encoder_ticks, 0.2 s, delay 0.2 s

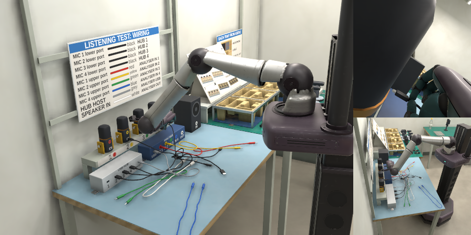R joints 14 83 15 59 87 -90 -34, 608 -283 106, -6 -65 -76, -20 -74 64, 0, tips 18 38 106, 19 52 108, 7 45 62, -10 42 56, -22 42 51. Torso joints 776. Base. Camera 123 1210 729, 26 -90 -35, -96 -27 -4
2210,2992,2222,2715,3032,1019,1663,0,18,38,106,19,52,108,7,45,62,-10,42,56,-22,42,51,776,0,0,2048

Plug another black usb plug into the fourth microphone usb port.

2209,2999,2227,2686,3038,1019,1643,0,20,52,98,22,39,98,7,45,62,-10,42,56,-22,42,50,776,0,0,2048
